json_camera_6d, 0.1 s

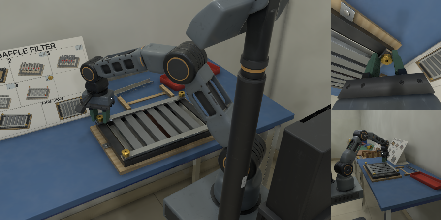R -229 25 1248, 0 83 56, -97 -14 20, 33. Base. Camera 766, 1 -83 -56
{"arm": {"position": [-0.229, 0.025, 1.248], "rotation": [-0.241, 0.538, -0.808, -0.971, -0.135, 0.199], "gripper": 0.033}, "base": [0.000, 0.000, 0.000]}

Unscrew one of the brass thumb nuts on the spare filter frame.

{"arm": {"position": [-0.229, 0.025, 1.248], "rotation": [-0.533, 0.469, -0.704, -0.846, -0.295, 0.444], "gripper": 0.040}, "base": [0.000, 0.000, 0.001]}
